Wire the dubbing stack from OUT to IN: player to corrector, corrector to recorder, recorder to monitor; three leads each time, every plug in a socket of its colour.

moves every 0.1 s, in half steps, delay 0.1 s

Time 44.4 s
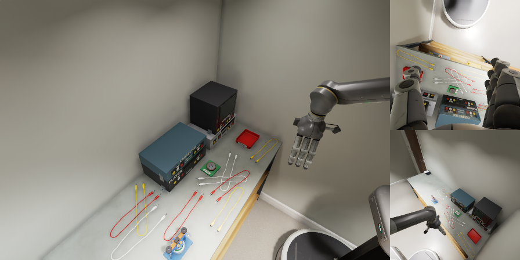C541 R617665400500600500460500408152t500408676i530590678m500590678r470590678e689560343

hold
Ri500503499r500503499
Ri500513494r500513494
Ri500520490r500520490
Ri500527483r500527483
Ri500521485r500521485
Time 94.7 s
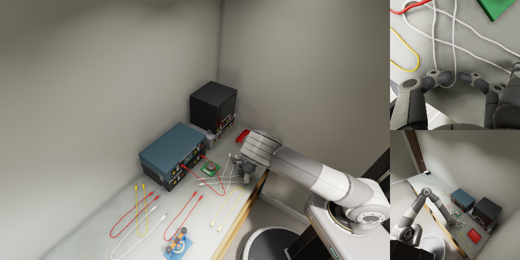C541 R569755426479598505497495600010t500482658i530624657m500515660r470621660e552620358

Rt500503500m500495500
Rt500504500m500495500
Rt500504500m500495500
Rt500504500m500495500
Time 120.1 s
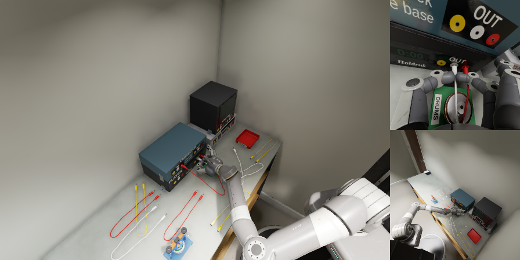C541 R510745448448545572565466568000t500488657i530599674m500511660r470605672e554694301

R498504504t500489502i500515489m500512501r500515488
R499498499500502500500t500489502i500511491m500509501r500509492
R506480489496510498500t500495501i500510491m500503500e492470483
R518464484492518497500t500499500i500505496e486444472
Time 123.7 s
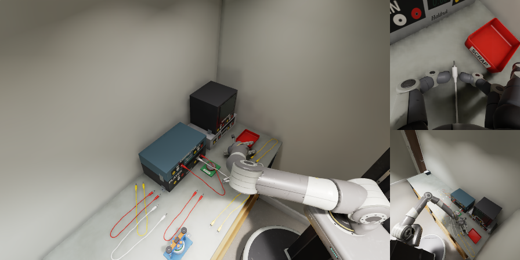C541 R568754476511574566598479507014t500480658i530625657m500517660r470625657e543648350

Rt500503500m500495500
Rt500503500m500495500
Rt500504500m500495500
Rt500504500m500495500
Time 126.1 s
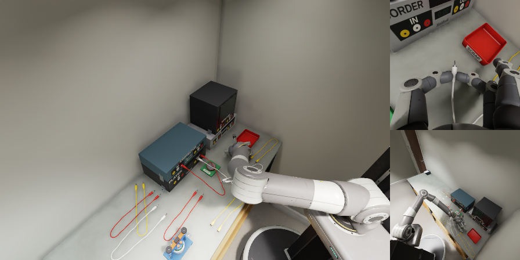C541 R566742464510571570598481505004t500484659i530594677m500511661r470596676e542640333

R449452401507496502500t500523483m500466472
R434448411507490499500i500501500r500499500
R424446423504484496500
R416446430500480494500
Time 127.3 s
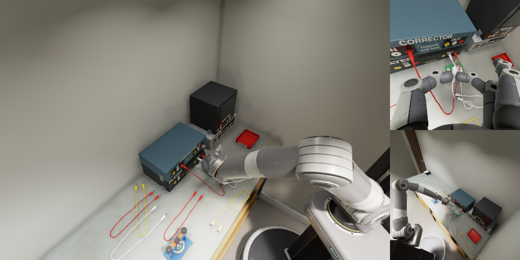C541 R513706416486567573587473542004t500484659i530595677m500511661r470594676e571587318

R411528451498468491500
R429566462498470491500
R442582480498478491500
R449574500498486494500e449562503
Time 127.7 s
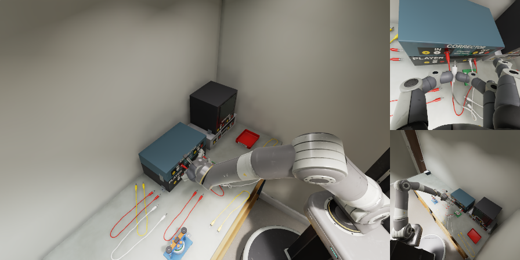C541 R493710405475569568572467561004t500484659i530595677m500511661r470594676e567590320

R459550515499492499500e461548508
R469528517499496501500
R485512510
R496504504t500522484m500467474
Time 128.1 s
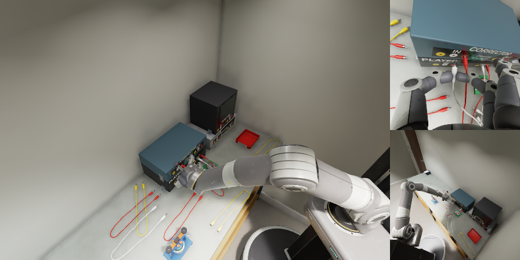C541 R483722407472571565567466566004t500484659i530595677m500511661r470594676e558601324

Rt500519486i500498501m500471478r500497501
Rt500516489i500495502m500475483r500492503
R501502501t500513491m500480487r500493503
R501506501504498504500t500512492i500498500m500482488r500499501
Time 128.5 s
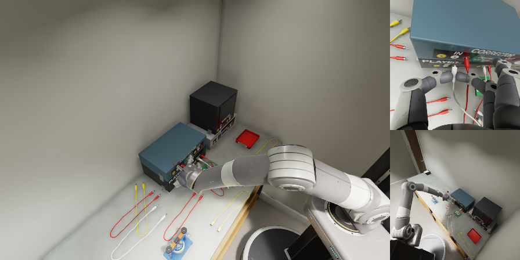C541 R483722407472571565567466566004t500484659i530592678m500511661r470589678e558601324

R500506503509498508500i500501499r500503499
R496502501t500513491i500503498m500480487r500505498
R494498505503500503500r500504498
R495498512t500512493i500502499m500482489
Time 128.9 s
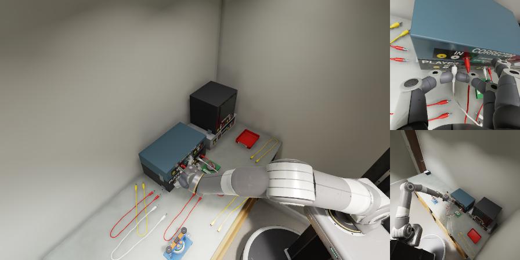C541 R482723408469567567567466565004t500484659i530592677m500511661r470591678e556606316

R494500505r500502499
R493500501i500501500
R494500502t500512492i500501500
R497500503
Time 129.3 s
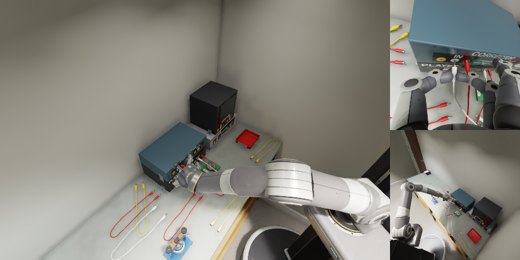C541 R481723409468567567568466565004t500484659i530593677m500511661r470593677e556606317

hold
Rt500514491m500479486r500501500
R500500503r500500501
Rt500512492i500499500m500482488r500499500
R501500504501500501500t500514491m500479486r500499500
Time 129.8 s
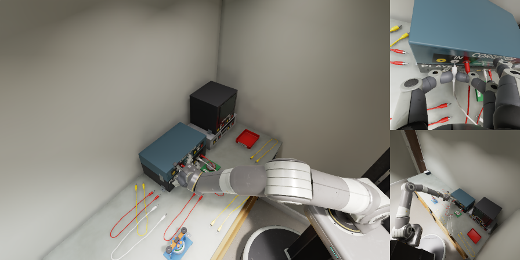C541 R481723409468567567568466565004t500484659i530594677m500511661r470594677e555606317

R502498506505500503500t500516489i500501500m500475483
R504498507507500505500t500518487m500472479r500501499
R504496507505500506500t500520486m500469476
R500496508t500521485m500466472r500501500
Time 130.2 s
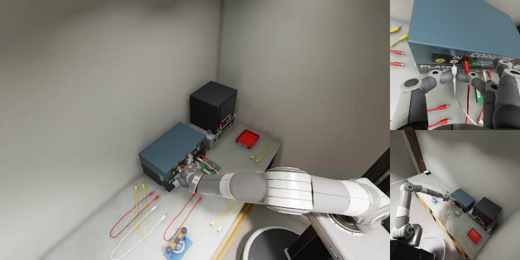C541 R481723410467564569568466565004t500484658i530595676m500511662r470593677e555610312

R497496508t500522484m500465469
R494498511t500522485m500464469
R491498511
R490498509
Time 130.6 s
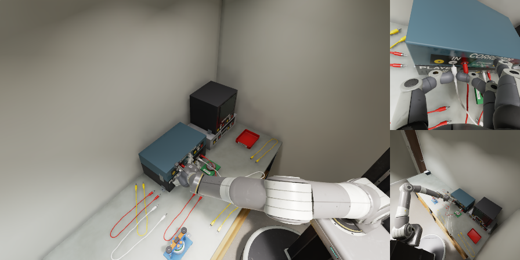C541 R481723411466563570568466565004t500485657i530595677m500512662r470595676e554612309

R488496511
R487498512
R486498515
Rt500519488m500463466
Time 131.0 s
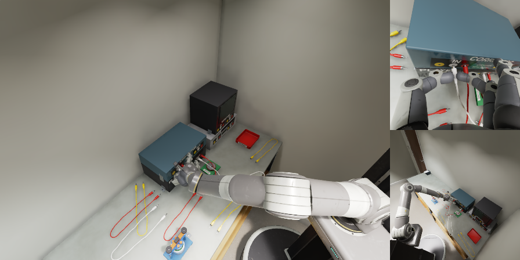C541 R479722411466563570569466564003t500486656i530595676m500513663r470595676e554611312

hold
hold
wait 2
R500502506t500511495m500476483
R503500503t500501500m500497499
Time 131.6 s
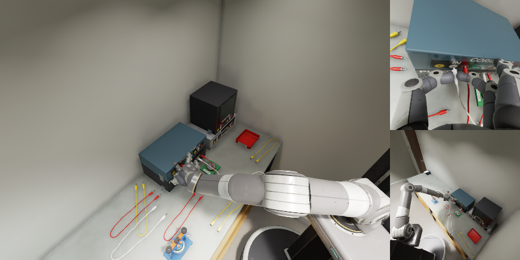C541 R479722412466563570569466564003t500486656i530595676m500513663r470595676e554611312

R504500502t500499500m500501500
R503502503500500500500t500497500m500503500
R503506500501498501500t500496499m500505500
R504508499503496503500t500492501i500506497m500510499r500507497
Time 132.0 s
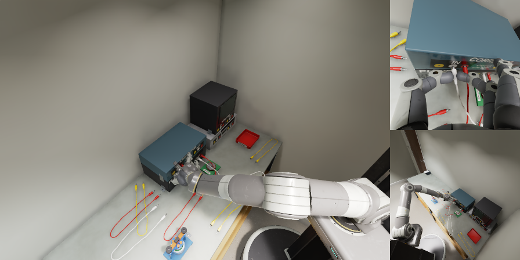C541 R480722412466563570569466564005t500485657i530595676m500513663r470595676e554611311

R503504495503496503500t500492501i500520488m500506498r500517491e496548439
R503498495504496502500t500497501i500521487m500503498r500522486e500544443
R513508502i500516489m500499498r500519487e498568435
R521520508503500500500i500512491r500514490e497606422
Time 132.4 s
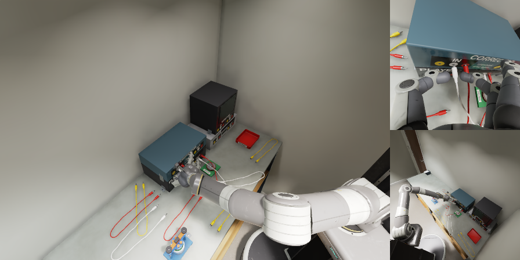C541 R481723411463560571568466565019t500478657i530613666m500520661r470613666e553625296

R512512505504500502500i500509493r500508493e505628418
R502498496504498504500t500501501r500504496e516638422
R492488488507492507500r500503498e526644426
R494490487511488512500
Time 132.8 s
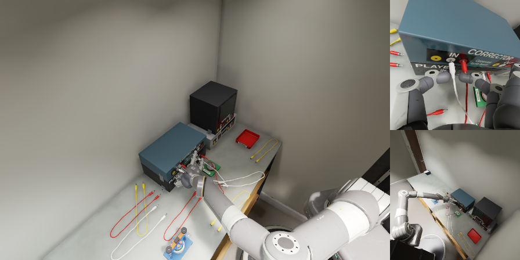C541 R483724411461558572568466565016t500479658i530624658m500518660r470623658e556653279

R502500490513488515500i500501499
R504506496515488514500
R503506497513488512500
hold
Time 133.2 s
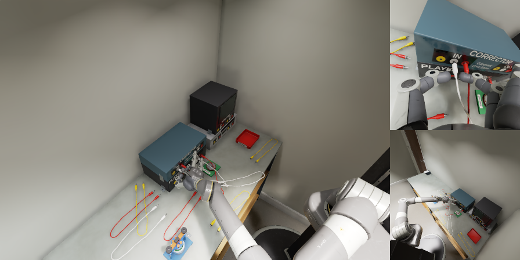C541 R482724409449547572565466568017t500479658i530624657m500519660r470625657e564680272

R501502499503496503500
R501500501
R503502503
hold
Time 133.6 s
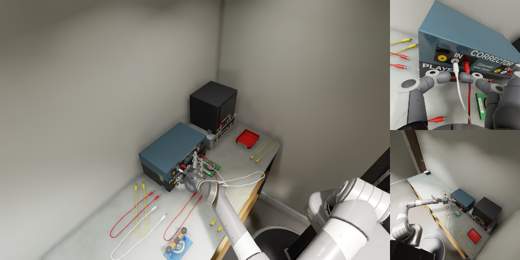C541 R482724409446544572564466569017t500479658i530625657m500519660r470625657e566684272

R501500501t500505500m500495500
R503496503
R503494503t500505500m500495500
Rt500504500m500495500
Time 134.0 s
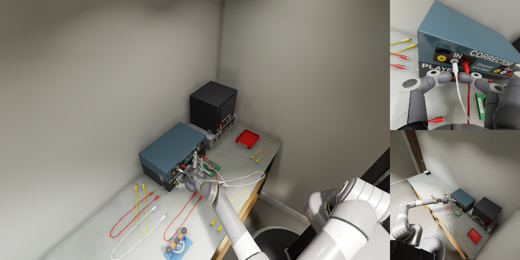C541 R483723410446544572564466569009t500483658i530625657m500515660r470625657e566684273

Rt500504500m500495500
R500500497t500504500m500495500
Rt500504500m500495500
R499500499t500505500m500495500
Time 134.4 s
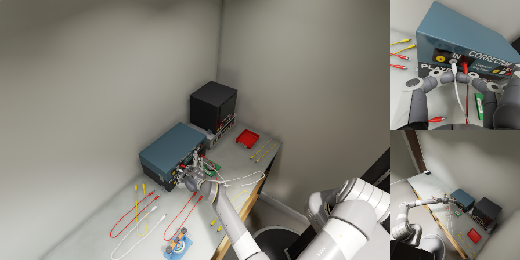C541 R483723410446544572564466569001t500486658i530625657m500511660r470625657e566684272

Rt500504497i500499501m500492496r500499501
Rt500513491i500494505m500478485r500495504
Rt500521484i500493506m500467473r500493506
Rt500523482i500492506m500465470r500493506
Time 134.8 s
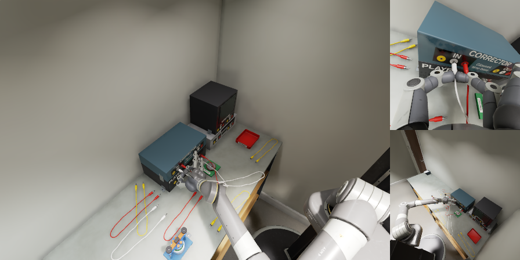C541 R483723409446544572564466569000t500488659i530621660m500510661r470622660e566684272

Ri500492506r500492506
R497500503i500492506m500464470r500492506
R493500504i500492505r500492506
R490500506i500492505r500492505
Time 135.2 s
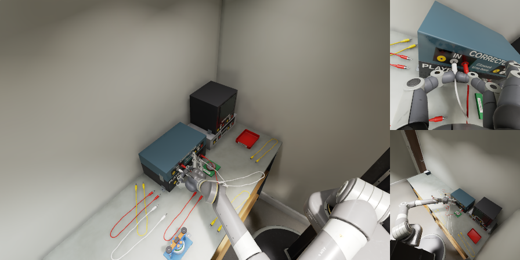C541 R483723409446544572564466569000t500488659i530613666m500510661r470614666e566684272

R487500509i500492505r500493505
R484500512i500492505
R481500512i500492505r500496502
R482502513i500494503r500502499
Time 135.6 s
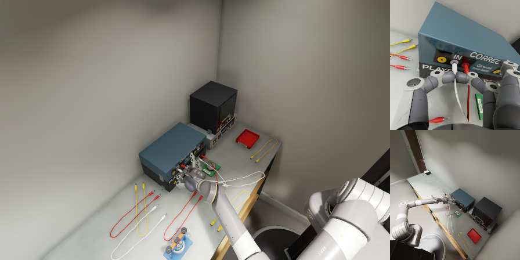C541 R482723410446544572564466569000t500488659i530602673m500510661r470606672e565682273

R479502513r500502498
R476502516m500464471r500499500
R476504518i500498501r500498501
R475504520t500522484i500497501r500495503
